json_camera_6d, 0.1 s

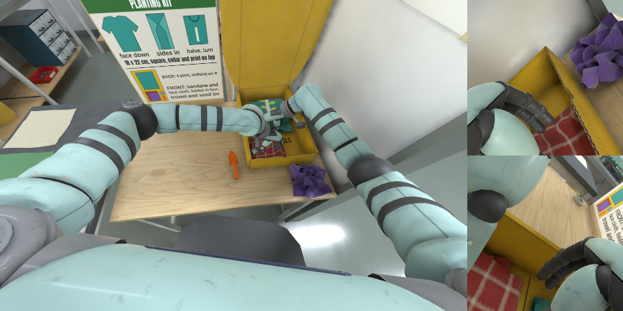R 143 -109 678, 1 51 86, -97 -19 12, 36, tips 13 15 104, 17 64 106, 3 64 105. L 143 -28 624, 2 50 86, -96 26 -13, 37, tips 13 -15 104, 18 -64 105, 4 -64 105. Base. Head 7 55. Camera 1411, -1 -51 -86
{"right": {"position": [0.143, -0.109, 0.678], "rotation": [-0.226, 0.841, -0.491, -0.974, -0.191, 0.120], "gripper": 0.036, "thumb": [0.013, 0.015, 0.104], "index": [0.017, 0.064, 0.106], "middle": [0.003, 0.064, 0.105]}, "left": {"position": [0.143, -0.028, 0.624], "rotation": [0.292, 0.823, -0.487, -0.956, 0.260, -0.134], "gripper": 0.037, "thumb": [0.013, -0.015, 0.104], "index": [0.018, -0.064, 0.105], "middle": [0.004, -0.064, 0.105]}, "base": [0.000, 0.000, 0.000], "head": [0.116, 0.968]}

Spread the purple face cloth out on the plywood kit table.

{"right": {"position": [0.143, -0.114, 0.667], "rotation": [-0.243, 0.837, -0.491, -0.970, -0.206, 0.129], "gripper": 0.036, "thumb": [0.013, 0.015, 0.104], "index": [0.018, 0.064, 0.106], "middle": [0.003, 0.064, 0.105]}, "left": {"position": [0.141, -0.022, 0.608], "rotation": [0.349, 0.806, -0.478, -0.937, 0.309, -0.164], "gripper": 0.037, "thumb": [0.013, -0.014, 0.104], "index": [0.018, -0.063, 0.104], "middle": [0.004, -0.064, 0.105]}, "base": [0.000, 0.000, 0.000], "head": [0.116, 0.968]}
